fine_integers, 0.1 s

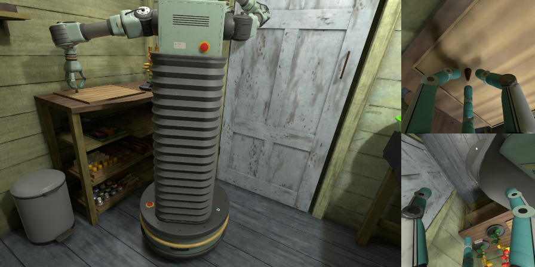R 238 -137 1171, 0 0 -100, 0 100 0, 142, tips 0 -82 147, 71 41 147, -71 41 147. L 215 709 848, 0 0 -100, 79 -61 0, 33, tips 0 24 147, 21 -12 146, -22 -12 147. Base. Camera -1017 -82 1117, 92 1 -39, 4 -100 6
23836,-13741,117105,1,-31397,3,14210,0,-8183,14668,7076,4084,14671,-7072,4081,14673,21538,70906,84837,28159,13898,-32,3338,0,2449,14690,2130,-1240,14632,-2167,-1233,14655,0,0,0

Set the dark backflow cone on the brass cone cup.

23836,-13742,117094,1,-31398,11,14210,0,-8180,14669,7068,4079,14675,-7068,4078,14675,21615,70922,83621,28164,13896,8,3329,0,2447,14695,2135,-1252,14627,-2180,-1233,14651,2,3,2
